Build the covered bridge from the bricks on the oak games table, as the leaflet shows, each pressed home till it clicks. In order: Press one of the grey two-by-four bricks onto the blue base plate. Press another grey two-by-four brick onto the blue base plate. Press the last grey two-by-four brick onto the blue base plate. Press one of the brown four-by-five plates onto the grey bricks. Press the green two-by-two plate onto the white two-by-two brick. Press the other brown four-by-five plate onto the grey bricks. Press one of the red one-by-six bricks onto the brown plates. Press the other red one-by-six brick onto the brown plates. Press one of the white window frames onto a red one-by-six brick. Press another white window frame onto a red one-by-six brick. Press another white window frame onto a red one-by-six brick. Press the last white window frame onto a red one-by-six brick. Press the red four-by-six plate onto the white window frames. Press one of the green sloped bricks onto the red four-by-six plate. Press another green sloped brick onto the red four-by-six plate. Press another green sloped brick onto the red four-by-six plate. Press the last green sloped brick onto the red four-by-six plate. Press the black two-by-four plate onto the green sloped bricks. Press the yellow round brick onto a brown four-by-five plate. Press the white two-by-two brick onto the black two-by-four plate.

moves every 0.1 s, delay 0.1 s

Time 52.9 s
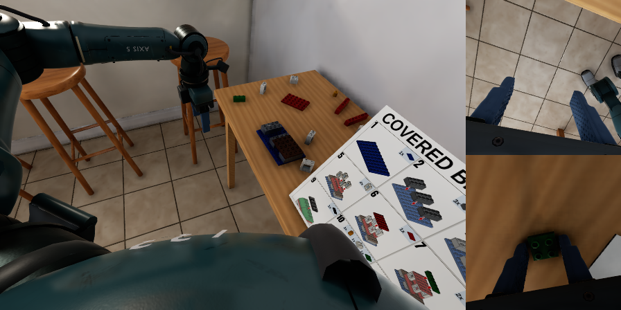C550 R631632253501600499449500414034e628543186 L477606366500600500544500410069e416537325 E522550

hold
R500500500
R501498500
R500484500
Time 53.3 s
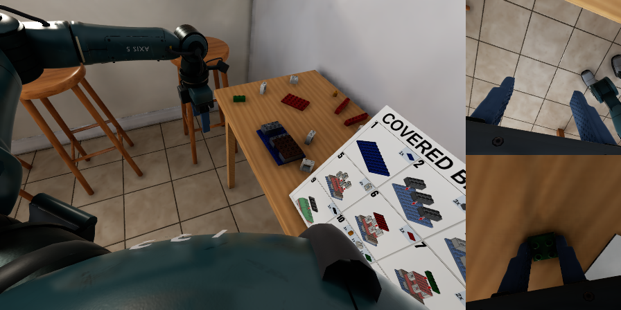C550 R631632253501600499449500414031e628543186 L477606366500600500544500410069e416537325 E522550

R500466500
R500447500
R500436501
R500431502
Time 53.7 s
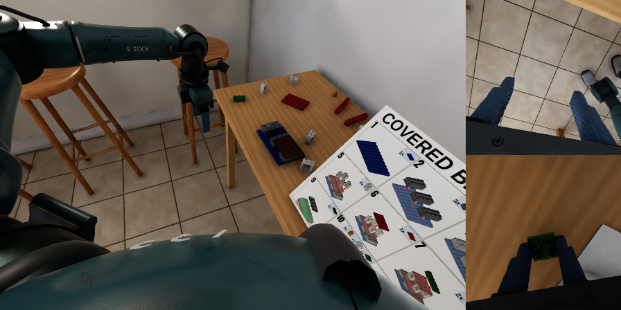C550 R631619253501600500449500414031e626543181 L477606366500600500544500410069e416537325 E522550

R500429503e499501500
R501430506e504500509
R501430508
R499430511
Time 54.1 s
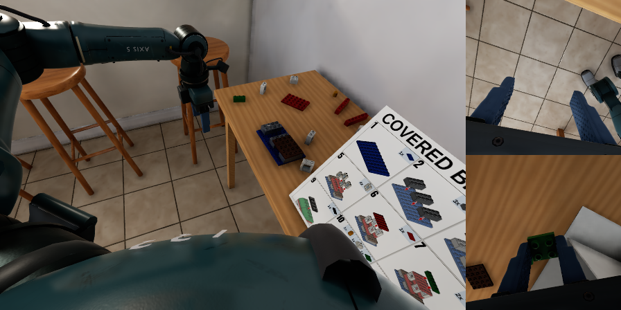C550 R631590255501600500449501414031e626543180 L477607366500600500544500410069e416537325 E522550

R495433515
R484442526
R472453537
R461471546e508472550
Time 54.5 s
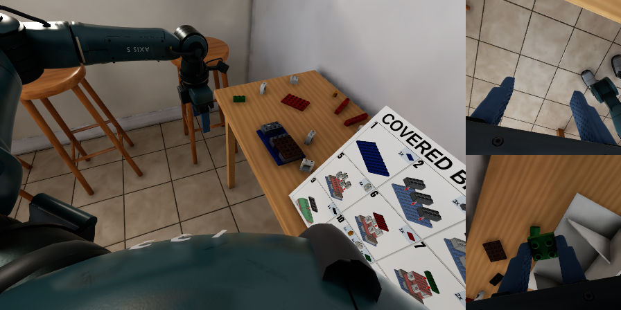C550 R628563261501600500449500414031e630537193 L477607366500600500544500410069e416537326 E522550

R454486550500500501500e503472552
R451494551e498473554
R451496552
R451497552
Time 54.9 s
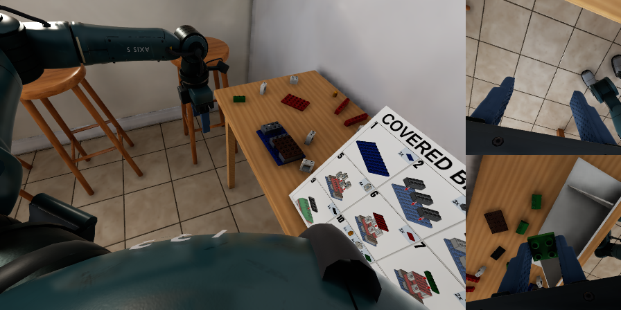C550 R611554281501600499449500414031e632525215 L477607366500600500544500410069e416537325 E522550

R452498551
R458498544
R468498534
R482499519501500501500
